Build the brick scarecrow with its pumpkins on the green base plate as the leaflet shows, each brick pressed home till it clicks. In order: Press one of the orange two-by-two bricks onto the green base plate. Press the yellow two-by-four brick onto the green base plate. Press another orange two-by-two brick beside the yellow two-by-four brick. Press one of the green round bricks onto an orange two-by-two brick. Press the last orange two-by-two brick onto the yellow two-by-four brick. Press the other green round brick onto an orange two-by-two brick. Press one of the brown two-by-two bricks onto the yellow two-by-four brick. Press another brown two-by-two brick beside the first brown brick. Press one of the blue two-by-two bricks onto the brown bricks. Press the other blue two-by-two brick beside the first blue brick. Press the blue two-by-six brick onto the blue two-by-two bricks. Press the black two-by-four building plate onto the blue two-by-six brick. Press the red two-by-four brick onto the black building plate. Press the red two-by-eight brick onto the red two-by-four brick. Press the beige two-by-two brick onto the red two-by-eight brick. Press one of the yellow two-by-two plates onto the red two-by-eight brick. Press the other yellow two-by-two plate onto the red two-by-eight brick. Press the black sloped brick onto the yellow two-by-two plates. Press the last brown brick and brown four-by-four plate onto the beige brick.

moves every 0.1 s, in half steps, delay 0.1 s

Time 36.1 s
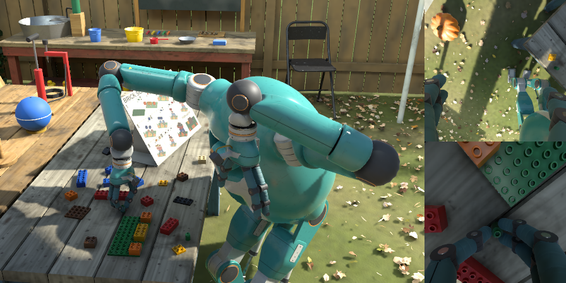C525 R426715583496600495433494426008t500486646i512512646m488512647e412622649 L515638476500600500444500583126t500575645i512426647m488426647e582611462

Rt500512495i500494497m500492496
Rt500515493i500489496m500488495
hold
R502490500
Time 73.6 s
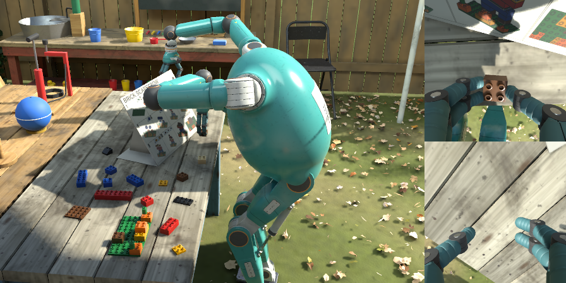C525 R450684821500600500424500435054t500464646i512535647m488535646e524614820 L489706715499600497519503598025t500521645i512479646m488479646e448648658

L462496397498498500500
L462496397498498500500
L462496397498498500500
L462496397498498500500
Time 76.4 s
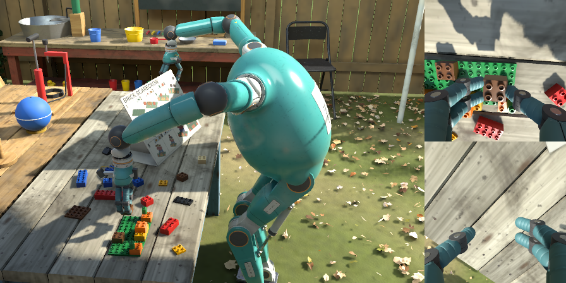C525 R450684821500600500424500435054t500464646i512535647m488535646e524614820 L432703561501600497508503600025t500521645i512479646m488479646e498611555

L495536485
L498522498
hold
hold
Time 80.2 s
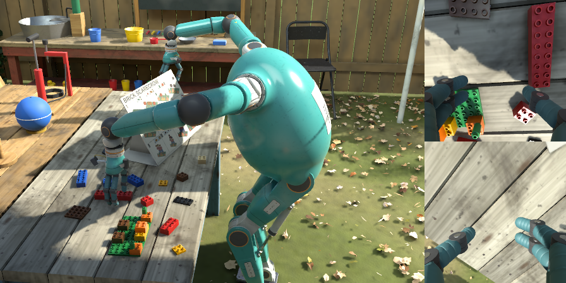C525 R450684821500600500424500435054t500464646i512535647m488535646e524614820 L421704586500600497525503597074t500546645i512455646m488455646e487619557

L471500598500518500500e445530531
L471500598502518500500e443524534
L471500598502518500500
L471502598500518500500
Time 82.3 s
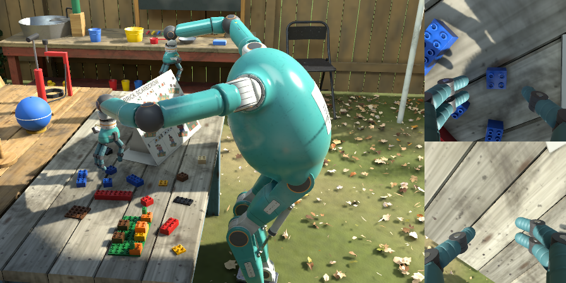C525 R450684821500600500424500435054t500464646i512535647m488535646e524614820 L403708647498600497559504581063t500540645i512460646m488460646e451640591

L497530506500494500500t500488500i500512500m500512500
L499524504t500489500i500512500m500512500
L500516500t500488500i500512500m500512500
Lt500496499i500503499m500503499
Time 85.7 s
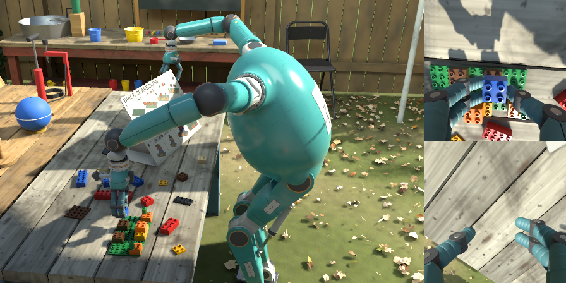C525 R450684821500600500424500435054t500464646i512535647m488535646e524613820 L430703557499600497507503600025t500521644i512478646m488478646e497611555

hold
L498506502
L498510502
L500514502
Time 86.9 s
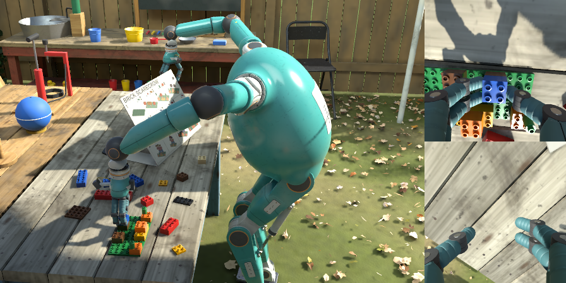C525 R450684821500600500424500435054t500464646i512535647m488535646e524613820 L429709557499600497507503600025t500521644i512478646m488478645e495614555

L500520500500500498500
hold
hold
L500510500t500487495i500510497m500510497
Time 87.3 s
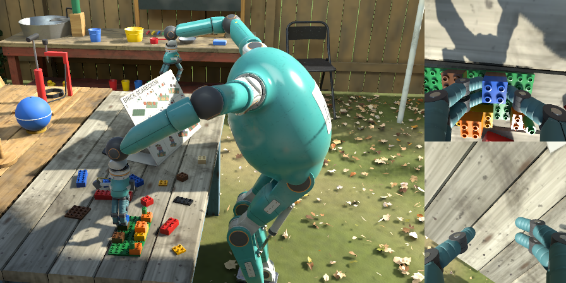C525 R451684821500600500424500435054t500464646i512535647m488535646e524613820 L429709557499600497507503600025t500520644i512478646m488478645e495614555

L500500500t500500501i500501500m500501500
L500500500t500501500i500499500m500499500
L500500500t500502500i500498500m500498500
Lt500503499i500497500m500497500
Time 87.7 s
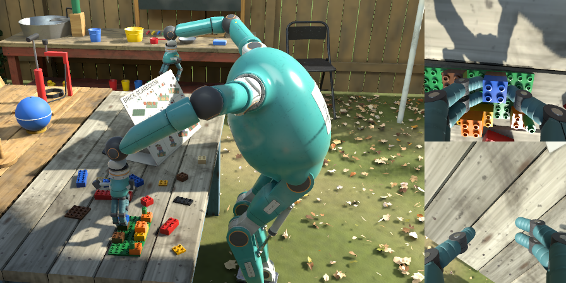C525 R450684821500600500424500435054t500464646i512535647m488535646e524614820 L429708557499600497507503600029t500523645i512477646m488476646e495613555

Lt500508500i500492500m500492500
Lt500512501i500490501m500490501
hold
Lt500503500i500498500m500498500
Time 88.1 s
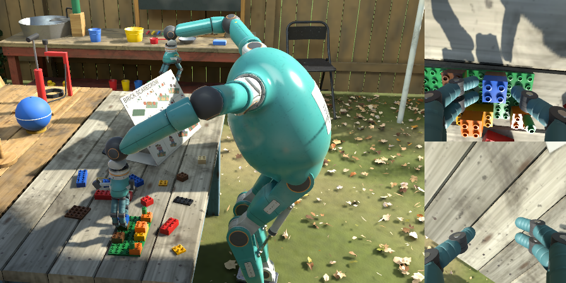C525 R450684821500600500424500435054t500464646i512535647m488535646e524613820 L430708557499600497507503600047t500532645i512468647m488468646e495614555

L500490500t500508500i500492500m500492500
L500476502t500512500i500488500m500488500
L495458513
L491446527m500494500
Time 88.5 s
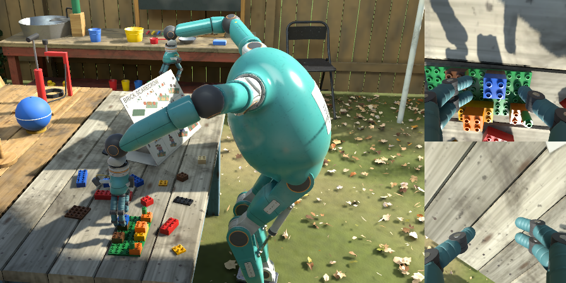C525 R450684821500600500424500435054t500464646i512535647m488535646e524613820 L429705557499600497507503600066t500543645i512459647m488459647e496612555

L480454553500494500500
L470474582500490500500
L465496599500488498500
L465506601500488500500
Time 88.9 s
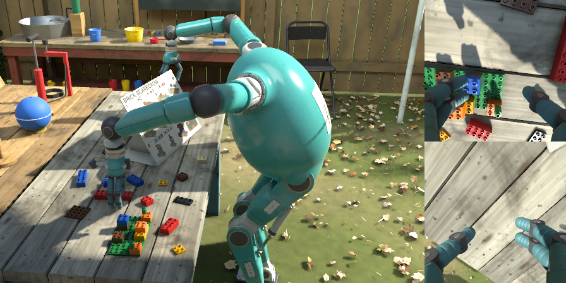C525 R450684821500600500424500435054t500464646i512535647m488535646e524613820 L425697571499600497502503600074t500546645i512455647m488455647e495612555

L465512599500488500500e441538520
L465512599500488500500e438536525
L463512601500488500500e435534533
L465514601500488500500e435536535
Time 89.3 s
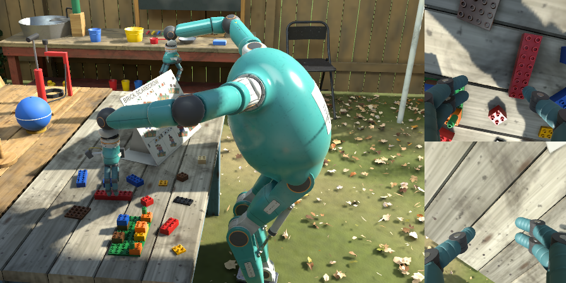C525 R450684821500600500424500435054t500464646i512535647m488535646e524614820 L417699593500600497493503600074t500546645i512455647m488455647e482621559

L465514599500488500500
L466514597500488500500
L469518590500488500500
L474520576500490500500
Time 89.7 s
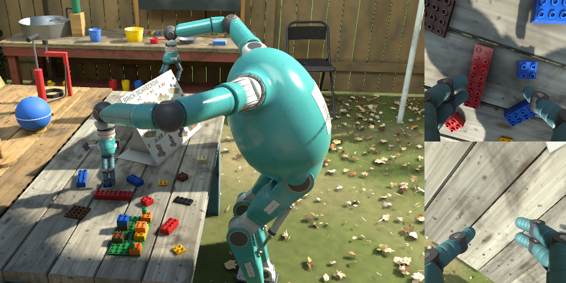C525 R450684821500600500424500435054t500464646i512535647m488535646e524614820 L409702614501600497484503599074t500546645i512455647m488455647e468629569

L482520552500494500500
L491522529
L496516511
hold
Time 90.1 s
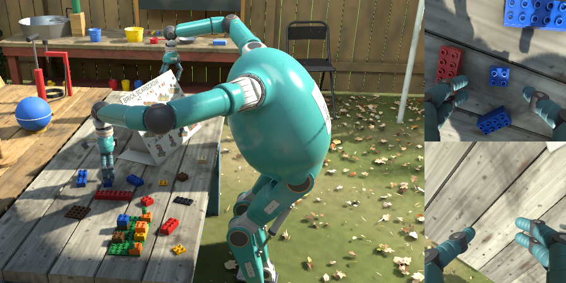C525 R450684821500600500424500435054t500464646i512535647m488535646e524614820 L406706624501600496480504598074t500546645i512455647m488455647e460635576

hold
L498510502t500497500i500502500m500503500
L493520503t500488500i500511500m500511500
L491526502t500487500i500512500m500512500
L492526500t500488500i500512500m500512500
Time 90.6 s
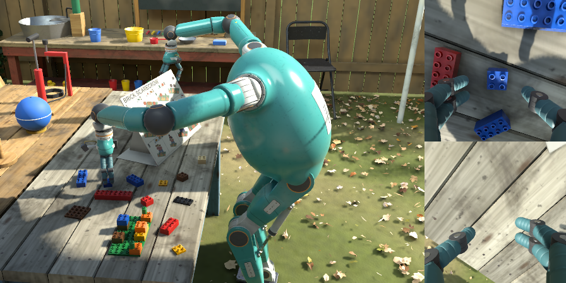C525 R450684821500600500424500435054t500464646i512535647m488535646e524614820 L405708625501600497480504598067t500542645i512458647m488459647e459636577

L496522501t500488500i500512500m500512500
L500514500t500488500i500512500m500512500
Lt500488500i500513500m500512500
Lt500494499i500506499m500505499
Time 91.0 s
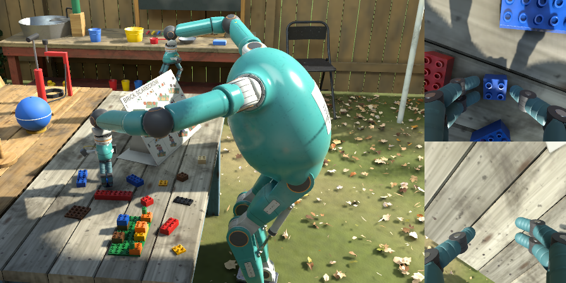C525 R450684821500600500424500435054t500464646i512535647m488535646e524614820 L404713625501600497480504598032t500525645i512475647m488476647e459639579

Lt500485495i500512496m500512496
Lt500476489i500518493m500519493
Lt500475488i500519492m500520492
Lt500474488i500521492m500521492
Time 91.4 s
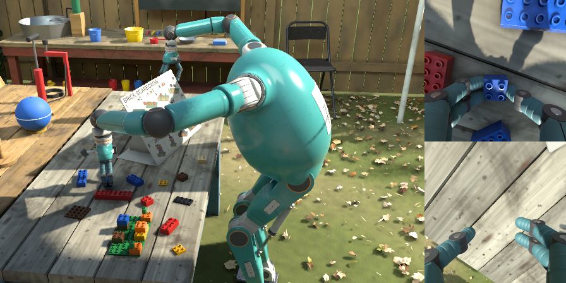C525 R450684821500600500424500435054t500464646i512535647m488535646e524614820 L404713625501600497480504598026t500522645i512478646m488479646e459639578

L500498500
L500488500
L500474498
L503456486
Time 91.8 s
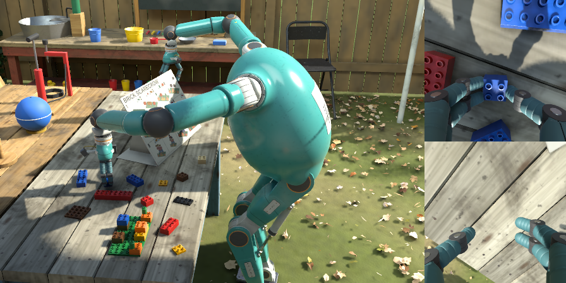C525 R450684821500600500424500435054t500464646i512535647m488535646e524614820 L404712625501600497480504598025t500521645i512478646m488479646e459638578

L507444473
L516446446500504500500
L523458421500508500500
L528472405500510500500
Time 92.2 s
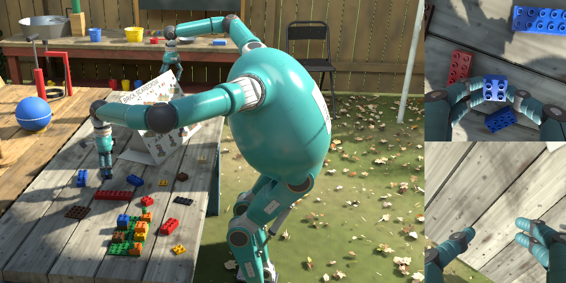C525 R450684821500600500424500435054t500464646i512535647m488535646e524614820 L406701616500600497482504598025t500521645i512478646m488479646e466630570

L529484402500510500500
L529490402500510498500
L529492402500510498500
L527492401500508500500
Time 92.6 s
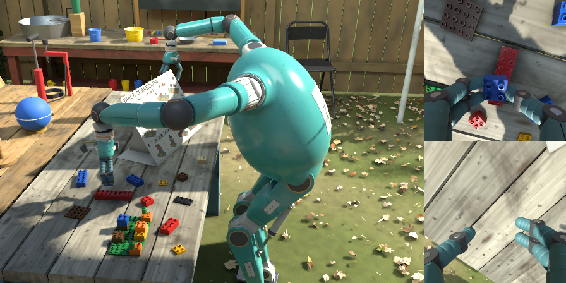C525 R450684821500600500424500435054t500464646i512535647m488535646e524614820 L412697597500600497489503599025t500521645i512478646m488479646e476625563

L529492400500508500500
L529492400500510500500
L529492402500510500500
L529492402500510498500
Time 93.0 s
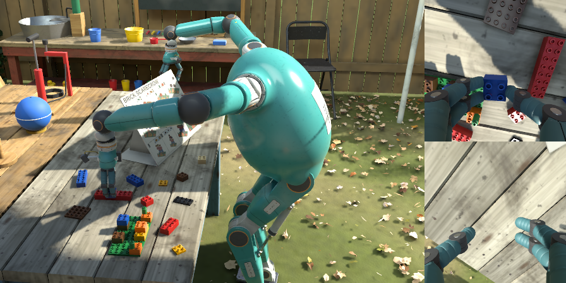C525 R450684821500600500424500435054t500464646i512535647m488535646e524614820 L418696576500600497496503600025t500521645i512478646m488479646e488618557

L529492402500510498500
L529498402500510500500
L528506404498510500500
L523522421498508500500
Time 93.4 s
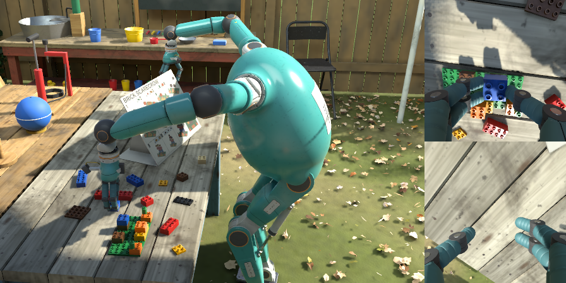C525 R450684821500600500424500435054t500464646i512535647m488535646e524614820 L425695554500600498503502600025t500521645i512478646m488479646e495612555

L517534442500506500500
L510538467
L504530489
L500518500
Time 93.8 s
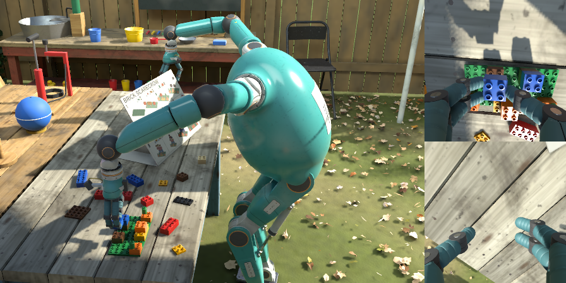C525 R450684821500600500424500435054t500464646i512535647m488535646e524614820 L428701541500600498508502600025t500521645i512478646m488479646e496613555

hold
hold
hold
L500510500
L500522500498500500500
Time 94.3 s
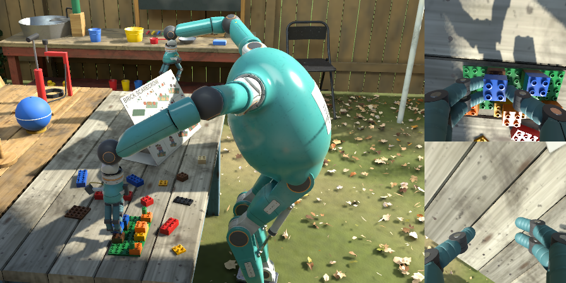C525 R450684821500600500424500435054t500464646i512535647m488535646e524614820 L428703541500600498507502600025t500521645i512478646m488479646e495614555

L500520502
L500512500
L500512500
L500516500
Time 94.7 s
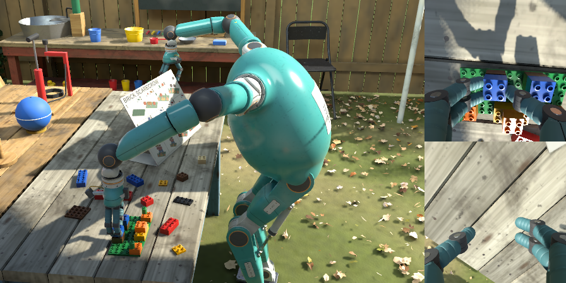C525 R450684821500600500424500435054t500464646i512535647m488535646e524614820 L428707541500600497507503600025t500521645i512478646m488479646e494615555

L500520500
L500524500
L500520500
hold
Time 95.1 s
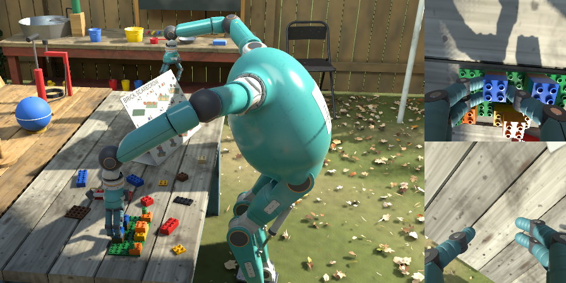C525 R451684821500600500424500435054t500464646i512535647m488535646e524614820 L428708541500600496507504600025t500521644i512479646m488479646e494616555

hold
L500508500t500487495i500511497m500511497
L500500500t500499500i500500501m500500501
L500500500t500501500i500499500m500499500
Lt500502500i500497500m500497500
Lt500503499i500497499m500497499
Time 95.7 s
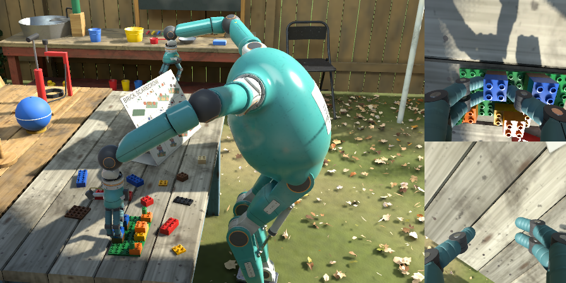C525 R450684821500600500424500435054t500464646i512535647m488535646e524614820 L428708541500600497507503600029t500523645i512477647m488477647e494616555

L500500500t500506500i500494500m500494500
hold
Lt500504501
L500498502t500505501i500496500m500495500
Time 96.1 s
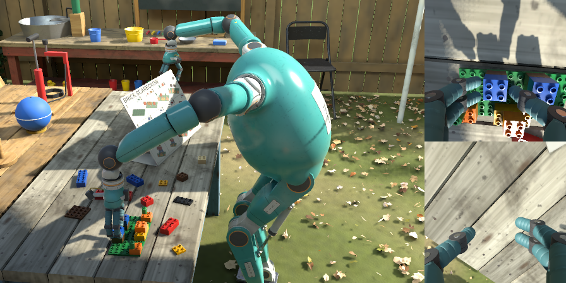C525 R450684821500600500424500435054t500464646i512535647m488535646e524614820 L428708541500600497507503600039t500528645i512472646m488472646e494616555

L500486502t500513500i500488500m500488500
L497474504t500516500i500484500m500485500
L491468517500494500500m500488500
L482468533500486500500i500493500
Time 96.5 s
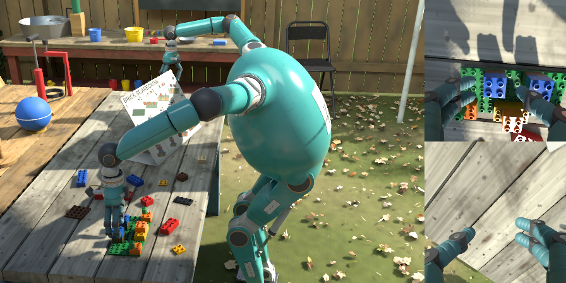C525 R450684821500600500424500435054t500464646i512535647m488535646e524614820 L428705541500600497507503600061t500540645i512462647m488462646e495614555

L473478548500476500500
L467490557500468500500
L466498563500464500500
L466502563500464500500
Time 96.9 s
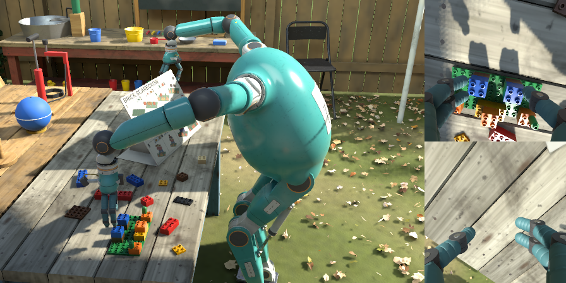C525 R450684821500600500424500435054t500464646i512535647m488535646e524614820 L423700551501600497491503600073t500546645i512455647m488456646e493615555

L466504563500464500500e467518512
L466504563500464500500
L466502563500464502500
L469504559500464502500
